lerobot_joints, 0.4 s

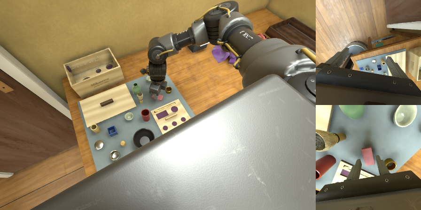R joints 75 32 -109 93 -63 -14 -70, 482 -246 56, 0 0 -100, 64 -77 0, 42. L joints 125 55 -128 128 -71 10 -144, 411 371 318, 0 0 -100, 84 -54 0, 110. Torso joints 862. Base. Head -30 62. Camera 106 -32 739, 41 -23 -88, -50 -87 0
{"right_j1.pos": 74.7, "right_j2.pos": 31.8, "right_j3.pos": -109.3, "right_j4.pos": 93.1, "right_j5.pos": -63.1, "right_j6.pos": -14.2, "right_j7.pos": -69.8, "right_grip.pos": 39, "left_j1.pos": 125.3, "left_j2.pos": 54.6, "left_j3.pos": -128.4, "left_j4.pos": 128.0, "left_j5.pos": -71.3, "left_j6.pos": 10.4, "left_j7.pos": -144.4, "left_grip.pos": 100, "t1.pos": 862.0, "forward.pos": 0.0, "left.pos": 0.0, "turn_left.pos": 0.0, "pan.pos": -29.9, "tilt.pos": 62.0}

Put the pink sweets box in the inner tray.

{"right_j1.pos": 73.9, "right_j2.pos": 31.3, "right_j3.pos": -109.4, "right_j4.pos": 91.9, "right_j5.pos": -62.4, "right_j6.pos": -14.3, "right_j7.pos": -70.5, "right_grip.pos": 42, "left_j1.pos": 125.3, "left_j2.pos": 54.5, "left_j3.pos": -128.3, "left_j4.pos": 128.0, "left_j5.pos": -71.3, "left_j6.pos": 10.4, "left_j7.pos": -144.4, "left_grip.pos": 100, "t1.pos": 861.9, "forward.pos": 0.0, "left.pos": 0.0, "turn_left.pos": 0.0, "pan.pos": -29.9, "tilt.pos": 62.0}
